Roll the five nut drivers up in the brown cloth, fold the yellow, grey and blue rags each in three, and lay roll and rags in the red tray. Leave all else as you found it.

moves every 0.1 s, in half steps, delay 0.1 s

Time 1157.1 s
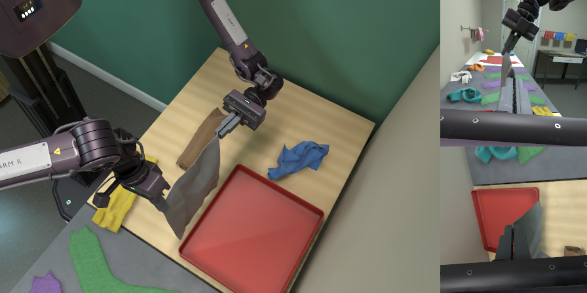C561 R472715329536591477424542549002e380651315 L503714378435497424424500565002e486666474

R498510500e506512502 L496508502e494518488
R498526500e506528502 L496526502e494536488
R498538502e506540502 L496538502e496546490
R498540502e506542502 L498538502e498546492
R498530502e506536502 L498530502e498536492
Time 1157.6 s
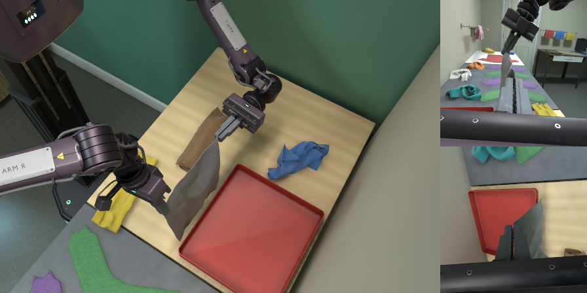C561 R472721329536591477424542549002e380656315 L503719378435497424424500565002e486672473

R498514502 L498514502e498520492
L496500502e496508492
Le496504490
hold
hold
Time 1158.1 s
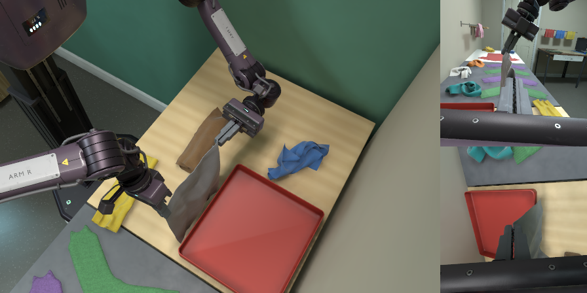C561 R473725329536591477424542549002e380661315 L503723378435497424424500565002e486677473

hold
hold
hold
hold
hold
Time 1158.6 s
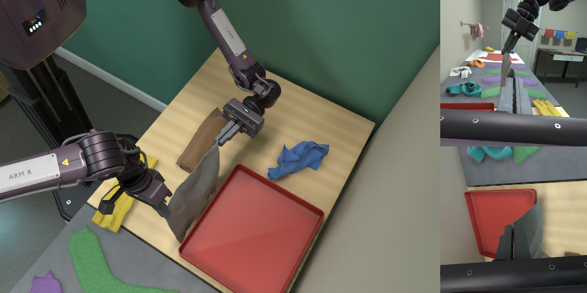C561 R473725329536591477424542549002e380661315 L503724378435497424424500565002e486677473

hold
R496502500 L496500502
R492506500 L492504502498502498500
R490510500 L488508500496504496500
R486512500500498502500 L486510500496504494500
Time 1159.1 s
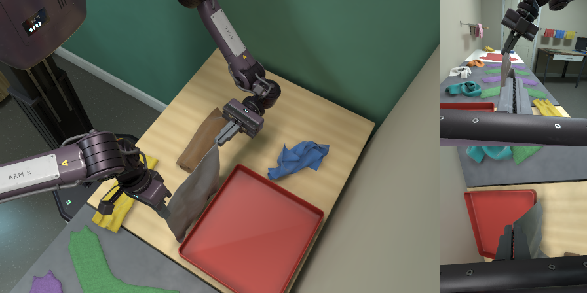C561 R472726329536591477424542549002e379661315 L503724378435496424424501565002e486677473

R484512498 L482512500496504494500
R482512498 L482512500496504496500
R480510498 L478508498496504496500
R478508500 L476506498496504496500
R476508498 L476506500
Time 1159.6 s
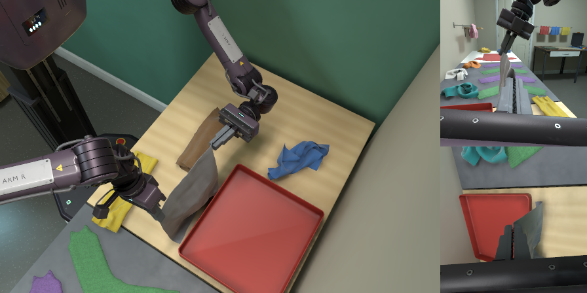C561 R468729328535591477423542548002e375662314 L499728377432496427427507568002e484679469

R476506498 L476504500498502498500
R476504500 L476504500496502496500
R478504500 L476504500496502496500
R478506498 L476504500496500496500
R478506498 L476504500496498496500
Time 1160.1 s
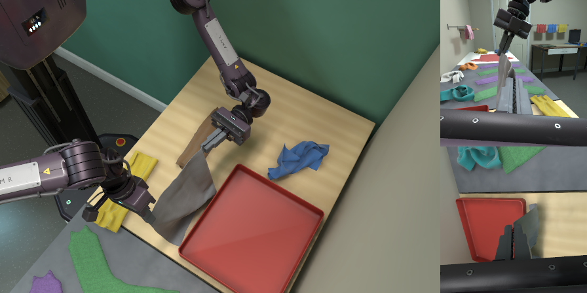C561 R462731327535591477423542548002e369662313 L493730376430496428428511569002e483680470

R476504500 L476504500496498496500
R476504500 L476502500496498494500
R478504500 L476502502496498494500
R478504500 L478502502494498496500
R478502500 L478502500494498496500
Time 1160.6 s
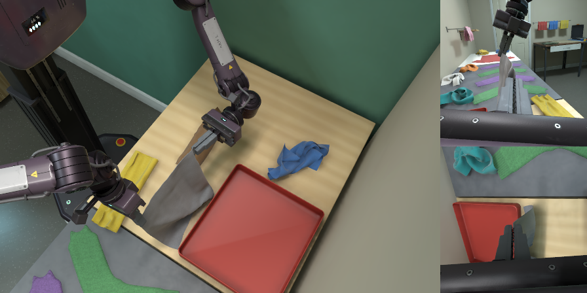C561 R456733326535591477423542548002e363661313 L487731375432497427428516567002e484679472

R480502500 L478502500496498496500
R484500502 L484500502
R488500500 L490498502498500498500
L494498502
hold
